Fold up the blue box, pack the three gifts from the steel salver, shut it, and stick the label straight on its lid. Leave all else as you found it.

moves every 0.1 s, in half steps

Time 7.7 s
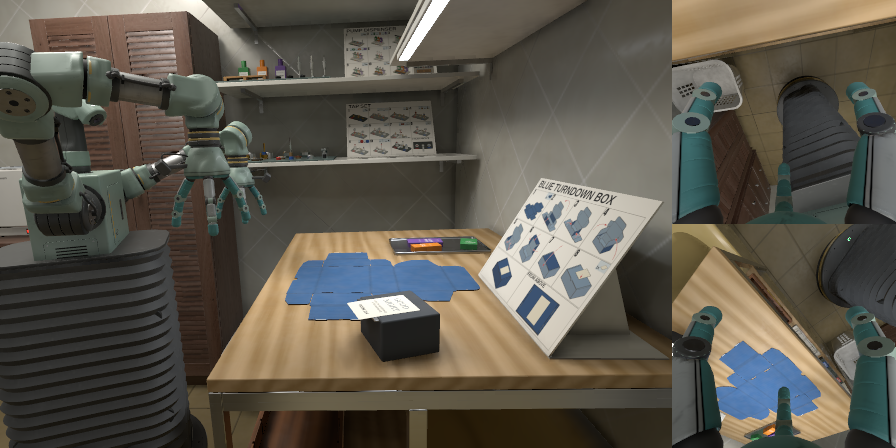C511 R435533447500600500469500595142t500418647i571541647m429541647e373468412 L425548551500600500531500405142t500582647i571459647m429459647e387495610

R496496502 L496498502
R496492502 L496492502
R496478502e506482504 L496478502e501484497
R498460501e506464504 L498460501e501464497
R498440501e504446504 L498442501e501448497
R496432502e504440504 L496432502e500440496
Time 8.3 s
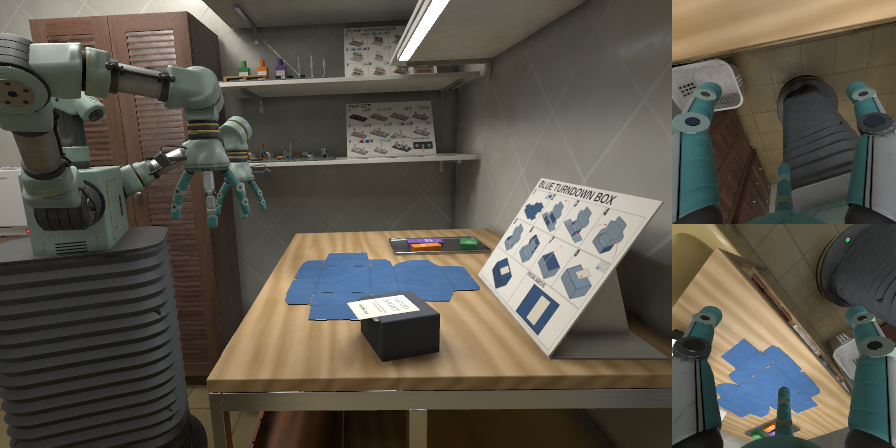C511 R435528447500600500469500595142t500418647i571541647m429541647e373463412 L425543551500600500531500405142t500582647i571459647m429459647e386490609

R496434502e504442504 L496436502e501442497
R496440502e505444502 L496440502e501446497
R496452502e508450498 L498454501e504454500
Re510466497 L498470501e504470500
hold
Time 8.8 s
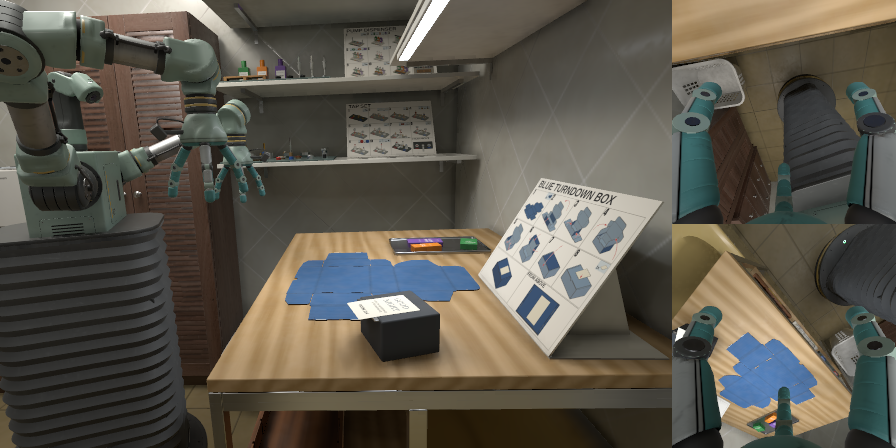C511 R435517447500600500469500595142t500418647i571541647m429541647e373452412 L425532551500600500531500405142t500582647i571459647m429459647e387479609

hold
L496498502
hold
hold
hold
B503499493
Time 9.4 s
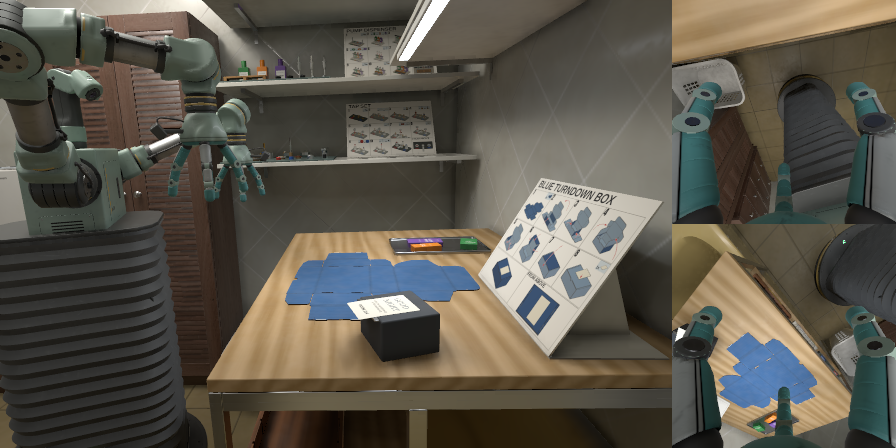C511 R435517447500600500469500595142t500418647i571541647m429541647e373452412 L425532551500600500531500405142t500582647i571459647m429459647e387478610

R498496501 B508498481
B514497465
B519496451
B524494439
B528492430
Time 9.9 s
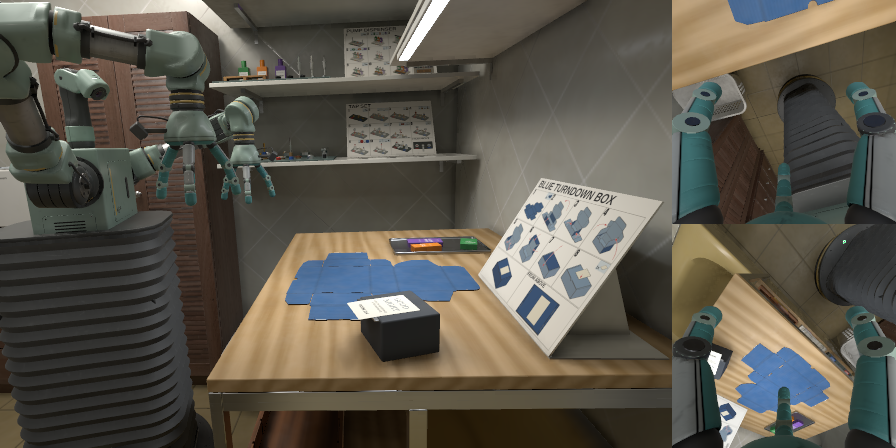C511 R432517433500600500482500598142t500418647i571541647m429541647e367452406 L436532537500600500518500402142t500582647i571459647m429459647e405479600

B531491423
B532491420
B531491420
B529492425
B526493432
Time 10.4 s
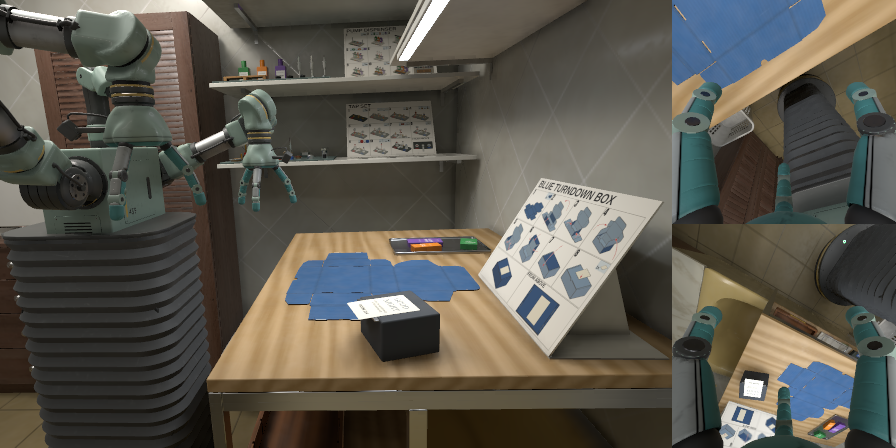C511 R421517405500600501509499600142t500418647i571541647m429541647e350452396 L452532504500600500492500400142t500582647i571459647m429459647e438478573

B523494442
B518495454
B513497469
B506499485
hold
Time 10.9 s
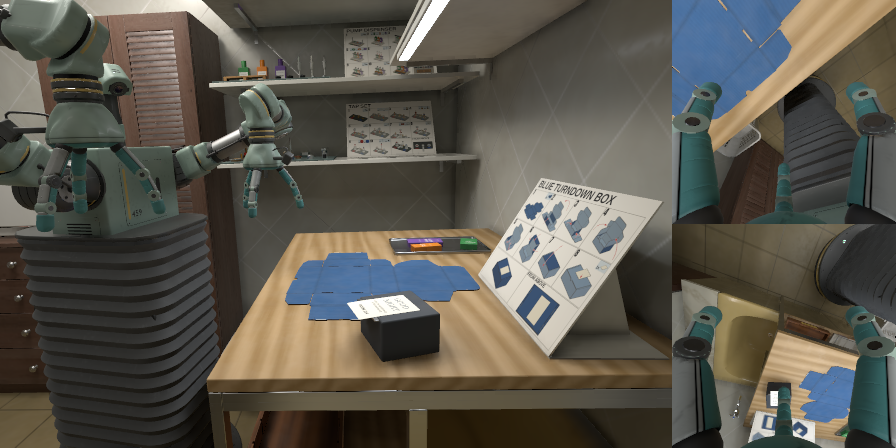C511 R411517391500600501523499597142t500418647i571541647m429541647e340452393 L456532485500600500477500403142t500582647i571459647m429459647e453478556

hold
hold
hold
hold
hold
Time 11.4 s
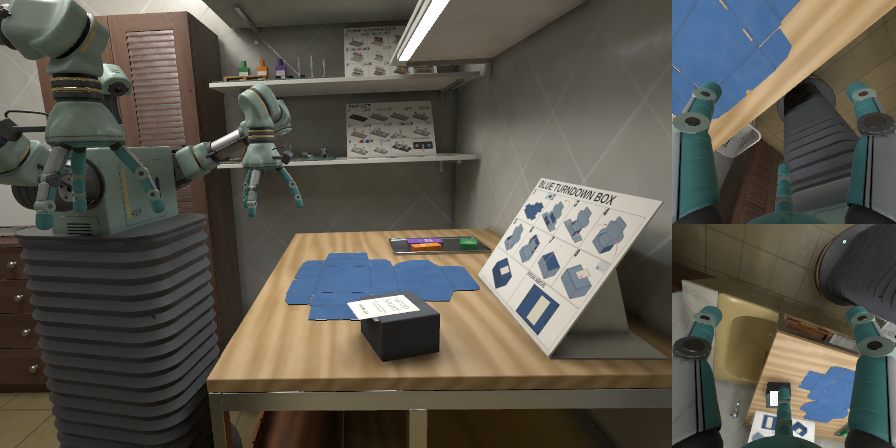C511 R411517392500600500523500597142t500418647i571541647m429541647e340452393 L456532486500600500478500403142t500582647i571459647m429459647e453478556

hold
hold
hold
Lt500503499i503498499m497498499
Lt500512493i510494494m490494494
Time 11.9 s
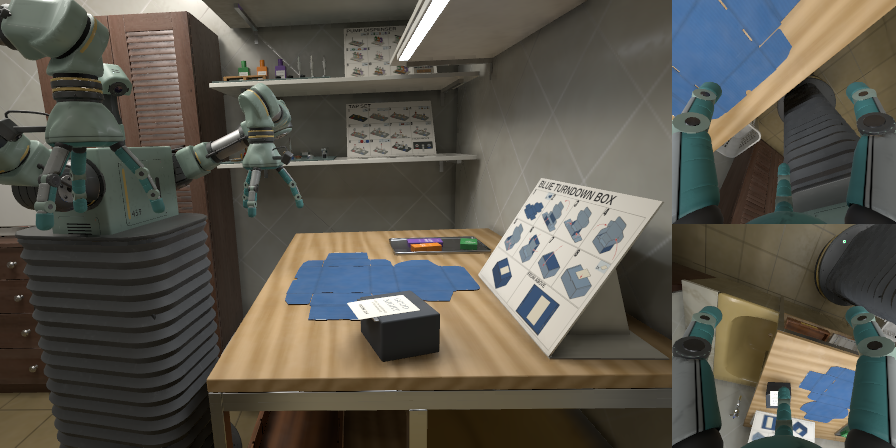C511 R411517392500600500523500597142t500418647i571541647m429541647e340452393 L456532486500600500478500403142t500583646i572459646m428459646e453478556

Lt500521486i518489487m482489487
Lt500524483i521488484m479488484
Lt500516487i516491487m484491487
hold
hold
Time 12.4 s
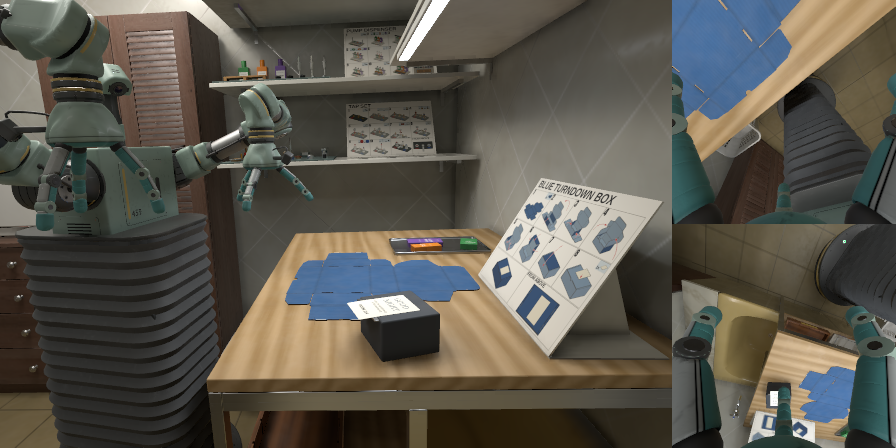C511 R411517392500600500523500597142t500418647i571541647m429541647e340452393 L456532486500600500478500403142t500609628i594445630m406445630e453478556

hold
L517516530501470502500
L535536556502440504500
L552554581504414504500
L556558590504406504500
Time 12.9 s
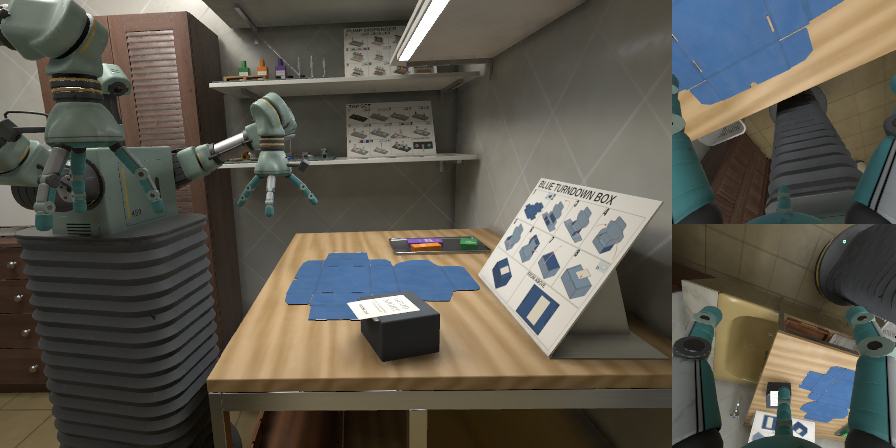C511 R411517392500600500523500597142t500418647i571541647m429541647e340452393 L462537494498600501509501400142t500609627i595445629m405445629e455482562

L557558592504406504500
L555556591504406504500
L554556589504406504500
L555556589504406504500
L555558589504404504500
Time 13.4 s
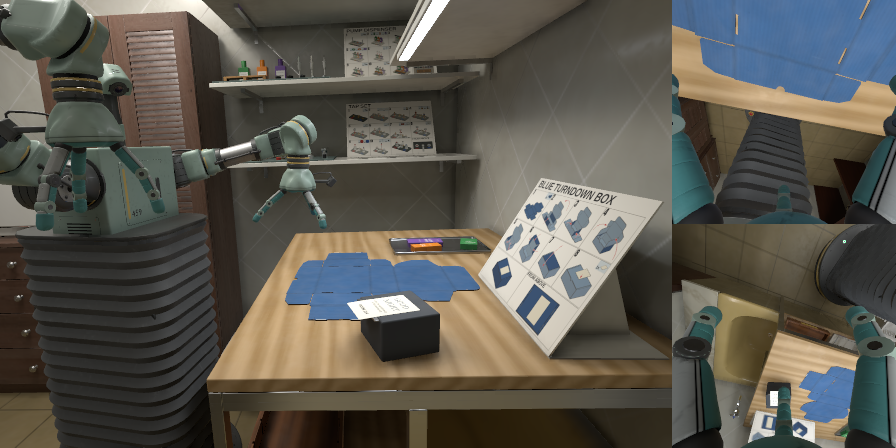C511 R411517392500600500523500597142t500418647i571541647m429541647e340452393 L473549512493600501569505428142t500609627i595445629m405445629e457492578

L556558590504406504500
L555558591504406504500
L556556590504406504500
L555556589504406504500e491560558
L555556589504406504500
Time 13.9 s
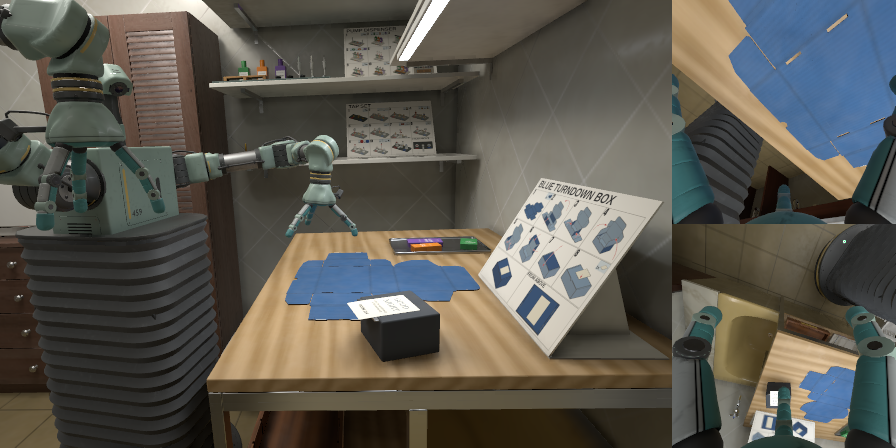C511 R411517392500600500523500597142t500418647i571541647m429541647e340452393 L485561530490599498599510486142t500609627i595445629m405445629e457503591

L555558589504406504500
L556560586504408504500
L558562572504426503500
L556562550503446501500
R498498501 L555562526502470499500
